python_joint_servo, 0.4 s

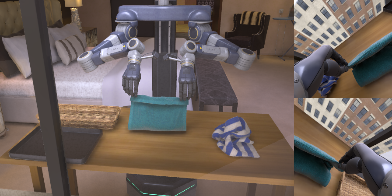R joints 34 64 -81 113 29 -92 66, 489 -86 179, 9 0 -100, 100 1 9, 0, tips 15 40 125, 19 53 126, 3 50 126, -13 47 122, -28 49 109. L joints 47 69 -88 117 33 -84 67, 482 134 169, 9 -1 -100, -100 -1 -9, 0, tips 15 -37 126, 22 -51 126, 5 -52 126, -13 -47 121, -27 -49 110. Torso joints 570. Base. Camera 1648 150 617, -92 -14 -36, -15 99 -1
right.servo_j([0.601, 1.125, -1.411, 1.977, 0.501, -1.609, 1.147])
right.gripper.move(0.000)
right.move_thumb(0.015, 0.040, 0.125)
right.move_index(0.019, 0.053, 0.126)
right.move_middle(0.003, 0.050, 0.126)
right.move_ring(-0.013, 0.047, 0.122)
right.move_little(-0.028, 0.049, 0.109)
left.servo_j([0.821, 1.209, -1.541, 2.048, 0.577, -1.466, 1.176])
left.gripper.move(0.000)
left.move_thumb(0.015, -0.037, 0.126)
left.move_index(0.022, -0.051, 0.126)
left.move_middle(0.005, -0.052, 0.126)
left.move_ring(-0.013, -0.047, 0.121)
left.move_little(-0.027, -0.049, 0.110)
torso.move(0.570)
base.move(0.000, 0.000, 0.000)

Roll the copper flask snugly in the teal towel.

right.servo_j([0.739, 0.988, -1.734, 2.195, 0.188, -1.619, 1.321])
right.move_thumb(0.019, 0.071, 0.111)
right.move_index(0.020, 0.035, 0.119)
right.move_middle(0.005, 0.041, 0.121)
right.move_ring(-0.013, 0.046, 0.122)
right.move_little(-0.028, 0.050, 0.109)
left.servo_j([0.953, 1.077, -1.851, 2.245, 0.222, -1.481, 1.336])
left.move_thumb(0.019, -0.071, 0.110)
left.move_index(0.019, -0.033, 0.118)
left.move_middle(0.005, -0.043, 0.121)
left.move_ring(-0.013, -0.048, 0.121)
